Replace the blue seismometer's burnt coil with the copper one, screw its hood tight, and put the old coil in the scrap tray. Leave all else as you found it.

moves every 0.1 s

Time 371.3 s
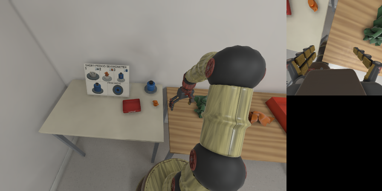C549 R569683380500600499596500527132e555542305

R500498499
B502504500
B509513500
B517525500
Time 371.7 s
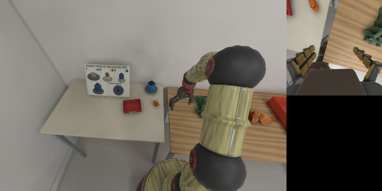C549 R568683381499600499596501527132e554542306

R494499500 B525536500
B531545500
B535550500
B536551500
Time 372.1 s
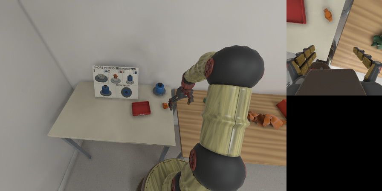C549 R569683380500600499596500527132e558542304

B534548500
B529541500
B521531500
B513519500
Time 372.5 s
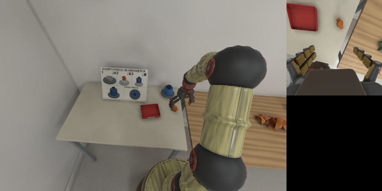C549 R570682379500600499596500527132e558541303

hold
hold
hold
hold
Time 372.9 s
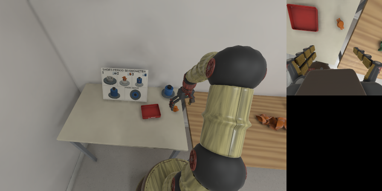C549 R569683380500600499596500527132e554542305

hold
hold
hold
hold
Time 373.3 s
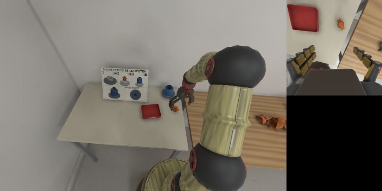C549 R569683380500600499596500527132e555542305

hold
R500499500500504500470
R499499502500510500500
R499498506500519500500
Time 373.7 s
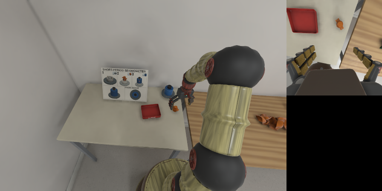C549 R569683381500600499598500518132e555542306

R499498511500527500500
R499498520500532500500
R498499529500534500500
R498499539501534500500
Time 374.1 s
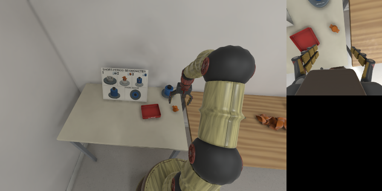C549 R569683391500600499596500473113e555545311

R498499545501534500500
R498498550501534500500
R497498552501535500500
R497498554501535500500
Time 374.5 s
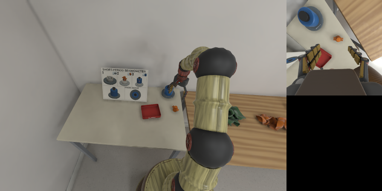C549 R568683408500600499576500435102e556553324

R497498554501535500500
R498498554501534500500
R497498553501534500500
R497501551501534500500
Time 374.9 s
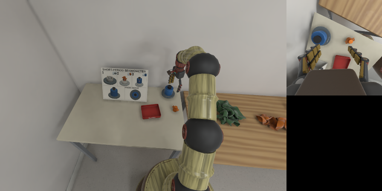C549 R567683433500600498531499405102e556566338

R497505549502535499500
R498510542502535499500
R498514534502534500500
R499516524502529500500
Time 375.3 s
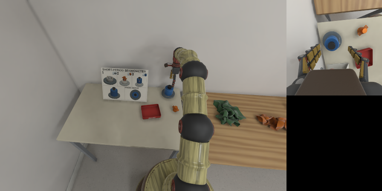C549 R566688450500600499482499402102e556582350

R499516516501523500500
R499511508501514500500
R499508502501506500500
R499503499
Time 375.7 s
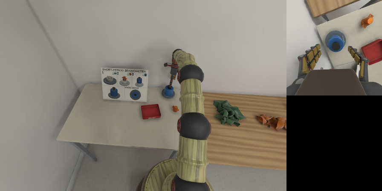C549 R566693453500600499465499406102e556590354

hold
hold
hold
hold
R499497498
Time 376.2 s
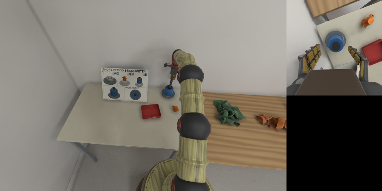C549 R566693453500600500466500406102e556590354

hold
R498496497
hold
R499498498
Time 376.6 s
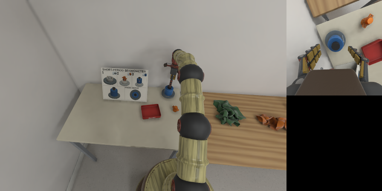C549 R566693453500600500466500406102e556589354

hold
hold
R498500498
R497503496
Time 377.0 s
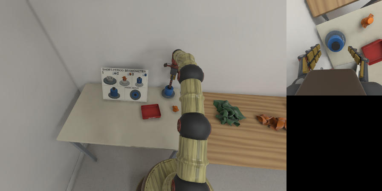C549 R566694453500600500466500406102e556589354

R496510495
R496517496
R495525496
R496529497
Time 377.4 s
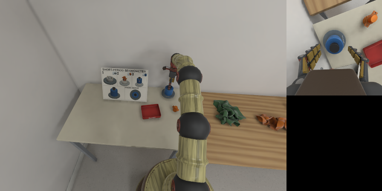C549 R564702452500600499466499406102e555592355

R497528496
R499525497501500500465
R499518497
R499510498
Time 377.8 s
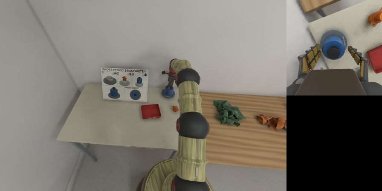C549 R564712451500600500466500406101e555597356

R499502499
hold
hold
hold
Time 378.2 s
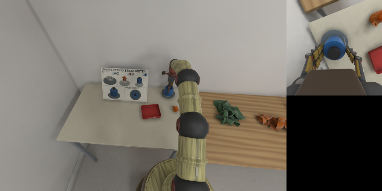C549 R564713452500600500466500406080e555597356

hold
R499500497
R499501497499499500500
R499501497499492500500
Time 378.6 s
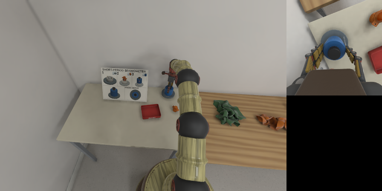C549 R564713452500600500466500406079e555597357

R499501497499482500500
R499501497499470500500
R498501497500460500500
R498501497500451500500
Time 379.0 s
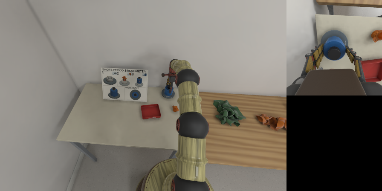C549 R564713452500600500509500400078e555598357

R498501497500445500500
R498501496500443500500
R498501496500443499500
R498501496500442499500
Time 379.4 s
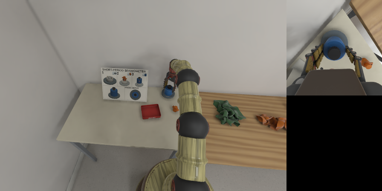C549 R564712452500600501578500437078e555597356

R498500496499442500500
R498500496499443500500
R499500496499443499500
R499500496499442499500
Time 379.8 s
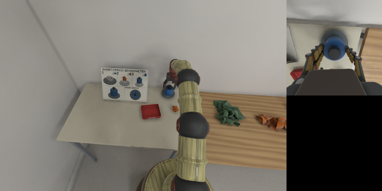C549 R564712452499600501599501512078e555597356

R499500496499442499500
R499500496499443499500
R499500496499443499500
R499499496500443498500
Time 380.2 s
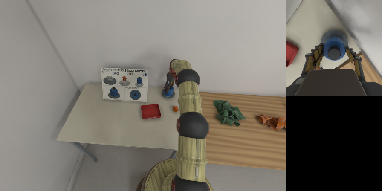C549 R564712452499600500560501580078e556598356

R499499496500442498500
R499499496500442498500
R499499496501442499500
R500499496501443499500
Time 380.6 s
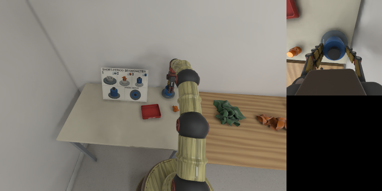C549 R564712452499600499484501599078e555598356

R500499497501447499500
R500499497501465499500
R499499497501485500500
hold
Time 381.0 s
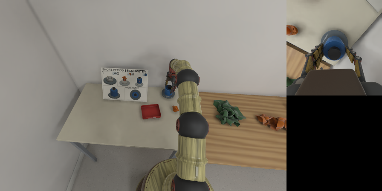C549 R564712452500600499446501584078e555598356

hold
R500499497501500500514
R500499498501500500513
hold
hold
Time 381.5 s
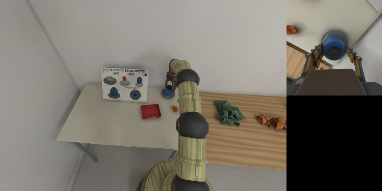C549 R564713452500600499446501584082e555598357

hold
R499498498500504500500
R499498498500523500500
R499498499500545500500
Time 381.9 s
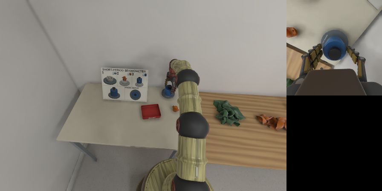C549 R564713452500600500456501590091e555598357

R499498499500557500500
R500498498500559500500
R500498498501559500500
R500498498501559500500
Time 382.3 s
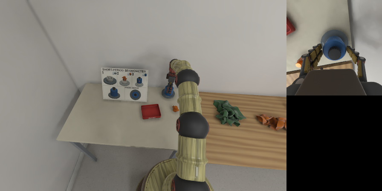C549 R564713452500600500536500593091e555598356

R499498498500559500500
R499498499500559500500
R499498499500559500500
R499498498500559500500
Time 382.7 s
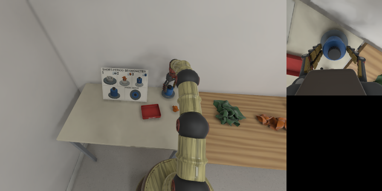C549 R564713452500600500593500536091e555598357

R499498498500559500500
R499498498500559500500
R499498498501559500500
R500498498501559500500
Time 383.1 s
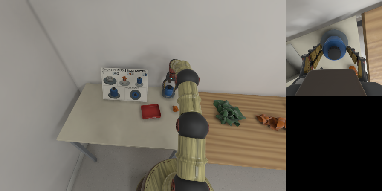C549 R564713452500600500589500455091e555598357

R500497498500559500500
R500497498500559501479
R499498499500559500500
R499498498500555500500
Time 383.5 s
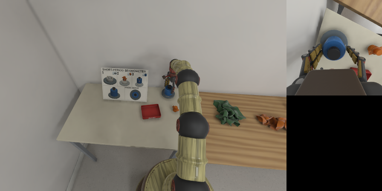C549 R564713452500600499526499404091e555598357

R499498498501536500500
R499498498
R499498498500502500500
R499498498500496500500
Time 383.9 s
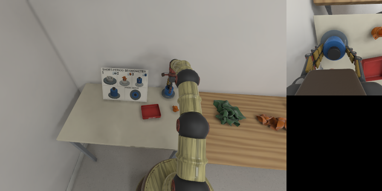C549 R564713452500600500494500400079e555598356

R499498498500477500500
R499498498500455500500
R499498498500442500500
R499498498500441500500
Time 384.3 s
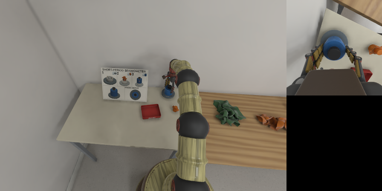C549 R564713452500600500545500411079e555598356

R499498498500441499500
R499498498500441499500
R499498498500441499500
R499498498499441499500
